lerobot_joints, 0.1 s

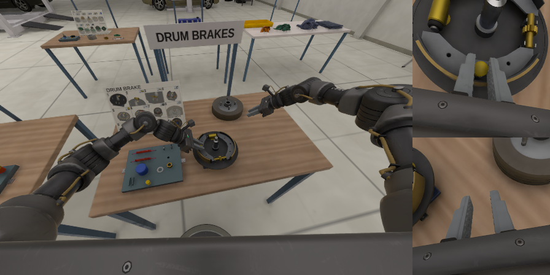R joints 89 37 -113 62 -28 33 -112, 710 -258 133, 28 64 -72, 91 -41 -1, 25. L joints 52 25 -57 95 -64 -14 -123, 528 17 77, 12 -68 -72, -98 -17 0, 17. Torso joints 822. Base. Head -1 51. Camera 126 -2 644, 63 -1 -78, -2 -100 0
{"right_j1.pos": 88.6, "right_j2.pos": 36.9, "right_j3.pos": -112.6, "right_j4.pos": 62.2, "right_j5.pos": -27.8, "right_j6.pos": 33.2, "right_j7.pos": -112.3, "right_grip.pos": 23, "left_j1.pos": 51.6, "left_j2.pos": 24.9, "left_j3.pos": -57.3, "left_j4.pos": 95.1, "left_j5.pos": -63.8, "left_j6.pos": -14.0, "left_j7.pos": -122.9, "left_grip.pos": 16, "t1.pos": 822.2, "forward.pos": 0.0, "left.pos": 0.0, "turn_left.pos": 0.0, "pan.pos": -1.1, "tilt.pos": 51.1}

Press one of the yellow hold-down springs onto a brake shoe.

{"right_j1.pos": 88.5, "right_j2.pos": 36.8, "right_j3.pos": -112.6, "right_j4.pos": 62.1, "right_j5.pos": -27.8, "right_j6.pos": 33.3, "right_j7.pos": -112.3, "right_grip.pos": 23, "left_j1.pos": 51.3, "left_j2.pos": 24.9, "left_j3.pos": -57.4, "left_j4.pos": 95.0, "left_j5.pos": -63.5, "left_j6.pos": -14.1, "left_j7.pos": -123.3, "left_grip.pos": 0, "t1.pos": 822.2, "forward.pos": 0.2, "left.pos": 0.0, "turn_left.pos": 0.0, "pan.pos": -1.2, "tilt.pos": 51.1}
